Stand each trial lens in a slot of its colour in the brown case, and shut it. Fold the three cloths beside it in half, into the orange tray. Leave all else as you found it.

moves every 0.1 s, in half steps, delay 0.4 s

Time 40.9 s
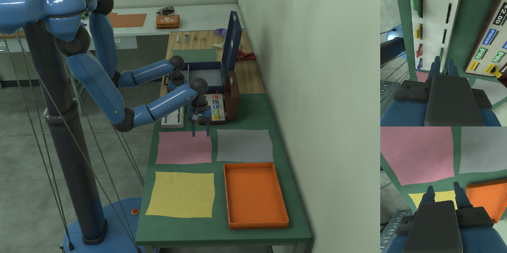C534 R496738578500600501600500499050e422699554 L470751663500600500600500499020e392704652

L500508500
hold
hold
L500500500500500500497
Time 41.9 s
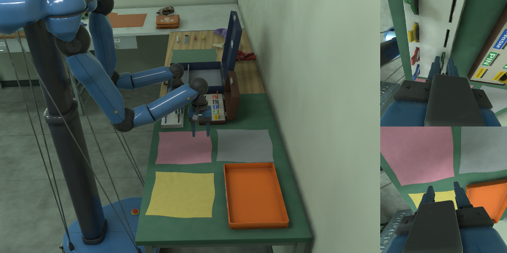C534 R496738578500600500600500499050e422699554 L470761662500600500600500499020e391704652

hold
L500500500500500500497
hold
L500500500500500500497
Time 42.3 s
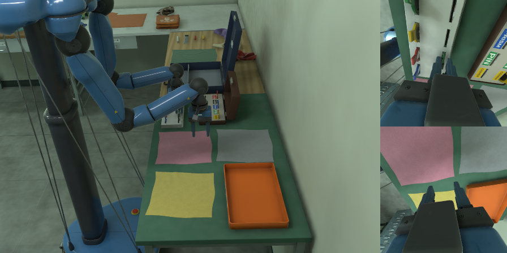C534 R496738578500600500600500499050e422699554 L470760662500600500600500499015e390704652

hold
hold
hold
hold
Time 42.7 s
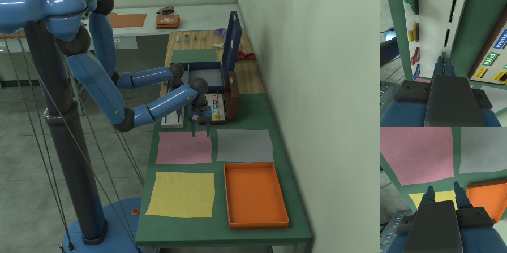C534 R496738578500600500600500499050e422699554 L470761662500600500600500499008e390704652

L500490500501500498506
L500480500
L500470500
L503460499
L511452501
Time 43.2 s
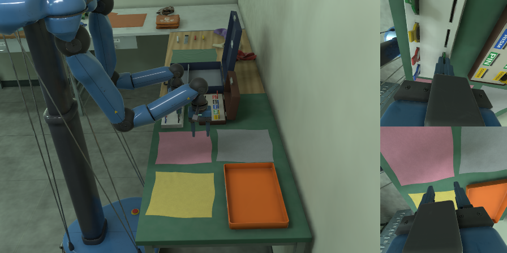C534 R496738578500600500600500499050e422699554 L469761662499600500600501499004e391704652

L521450503
L544464504
L562482505
L570492507
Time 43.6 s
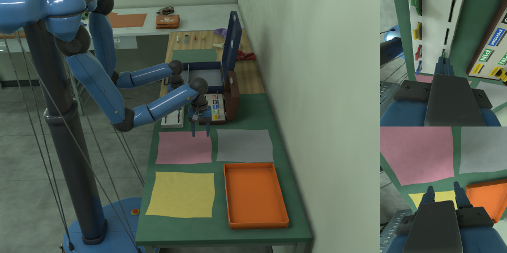C534 R496738578500600500600500499050e422699554 L470754662501600501600499499004e391704652

L571498508
L572498506
L572498506
L571498508
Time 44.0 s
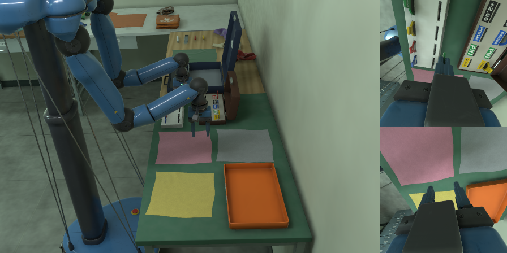C534 R496738578500600500600500499050e422699554 L479746663500600501600500499004e401704654

L570498507
L572498506
L572500506
L568502506
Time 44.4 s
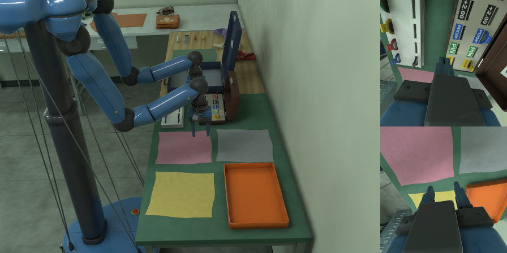C534 R496738578500600500600500499050e422699554 L495746665500600500600500499004e417702655

L559506505
L539518504
L520528502
L506526501
